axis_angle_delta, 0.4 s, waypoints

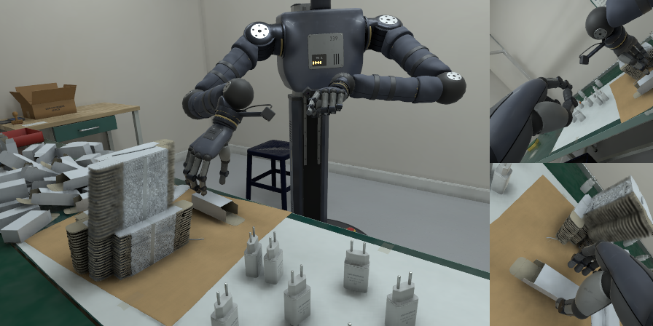R 588 -410 76, -8 -9 -99, 74 -68 1, 53, tips 15 13 125, 21 81 125, 4 81 125, -12 82 122, -28 84 109. L 477 -120 173, 61 -29 -74, -60 44 -67, 0, tips 33 -78 94, 28 -110 121, 6 -40 64, -10 -37 59, -22 -37 55. Camera 1337 -376 374, -95 6 -32, 8 100 -6

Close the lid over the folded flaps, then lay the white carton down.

right position: -2.7 2.5 6.2; rotation: 0.15 0.97 -0.21 0.1; gripper: 5.4; thumb: 0.0 0.0 0.0; index: 0.0 0.0 0.0; middle: 0.0 0.0 0.0; ring: 0.0 0.0 0.0; little: 0.0 0.0 0.0
left position: 0.0 0.0 0.0; thumb: 0.0 0.0 0.0; index: 0.0 0.0 0.0; middle: 0.0 0.0 0.0; ring: 0.0 0.0 0.0; little: 0.0 0.0 0.0
